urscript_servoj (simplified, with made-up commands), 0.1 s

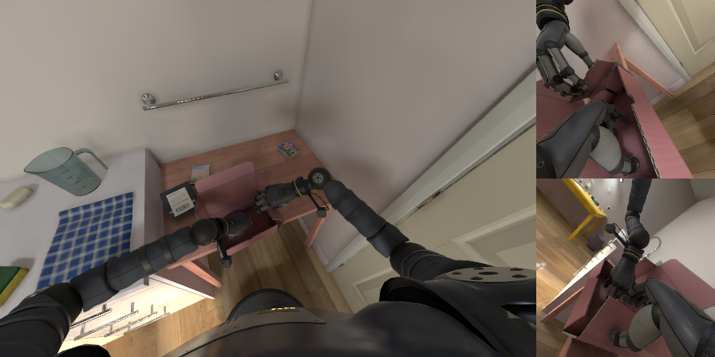R joints 16 31 -30 101 85 -67 -78, 437 -67 102, 17 37 -91, -17 92 35, 55, tips 14 12 124, 21 82 126, 4 82 125, -12 83 122, -28 85 109. L joints 30 37 -72 110 24 -48 2, 412 45 16, 23 9 -97, -39 92 -1, 46, tips 11 -5 124, 13 -89 125, 6 -44 72, -10 -41 64, -21 -39 59. Torso joints 786. Base. Head -10 52. Camera 120 -15 691, 61 -11 -79, -17 -98 0
right: servoj([0.2872, 0.5344, -0.5209, 1.7563, 1.4875, -1.1733, -1.3556])
right: rq_move(108)
right: set_thumb([0.014, 0.012, 0.124])
right: set_index([0.021, 0.082, 0.126])
right: set_middle([0.004, 0.082, 0.125])
right: set_ring([-0.012, 0.083, 0.122])
right: set_little([-0.028, 0.085, 0.109])
left: servoj([0.5210, 0.6472, -1.2615, 1.9147, 0.4183, -0.8298, 0.0347])
left: rq_move(132)
left: set_thumb([0.011, -0.005, 0.124])
left: set_index([0.013, -0.089, 0.125])
left: set_middle([0.006, -0.044, 0.072])
left: set_ring([-0.010, -0.041, 0.064])
left: set_little([-0.021, -0.039, 0.059])
set_torso([0.786])
set_base([0.000, 0.000, 0.0000])
set_head([-0.1758, 0.9066])

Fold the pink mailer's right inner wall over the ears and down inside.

right: servoj([0.2762, 0.5162, -0.5286, 1.7679, 1.4641, -1.1440, -1.3548])
right: rq_move(113)
right: set_thumb([0.015, 0.014, 0.124])
left: servoj([0.5111, 0.6563, -1.2714, 1.8722, 0.4350, -0.7763, 0.0158])
left: rq_move(136)
left: set_thumb([0.015, -0.006, 0.124])
left: set_index([0.015, -0.087, 0.126])
set_torso([0.785])
set_base([0.000, 0.000, -0.0001])
